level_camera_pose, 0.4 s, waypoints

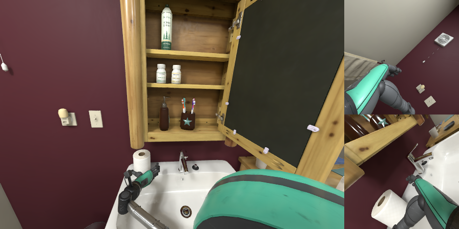R -151 494 564, -38 16 91, 93 1 38, 96, tips 14 -35 108, 21 129 108, 4 128 110, -13 126 108, -29 119 91. L -594 103 -36, 21 8 97, 97 8 -21, 96, tips 15 12 123, 21 -106 124, 4 -106 125, -13 -107 122, -28 -104 102. Camera 593, 1 28 96, 100 -4 0
R462624391462516591593501538096t500500500i500500500m500500500r500500500l500500500 L352526241521508597597508479096t500500500i500500500m500500500r500500500l500500500

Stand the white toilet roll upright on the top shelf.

R462624394t501507505i500495503m500499501r500499501l499503497
